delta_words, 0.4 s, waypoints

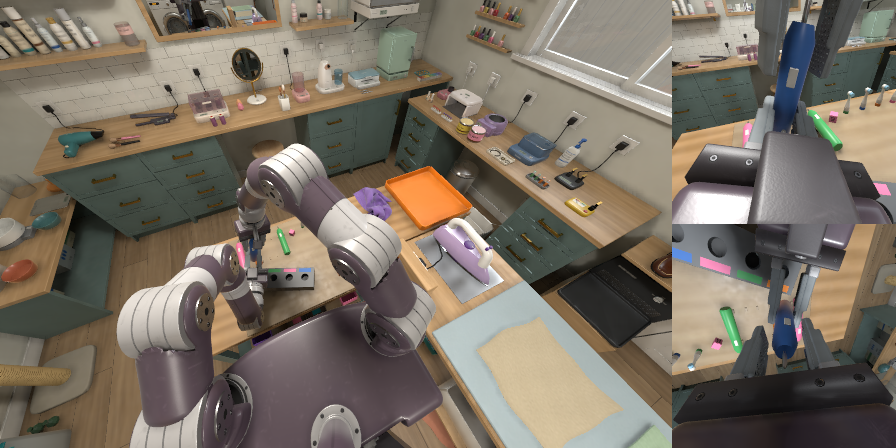R -278 655 389, -25 97 -4, -82 -24 -52, 44. L -294 714 385, -17 -1 99, 95 26 17, 26. Base. Camera 864, 0 81 58, 100 0 0

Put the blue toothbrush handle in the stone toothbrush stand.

R left 2 down 6 tipaway 0 close 43 L right 1 tipaway 0 close 26 B500500500
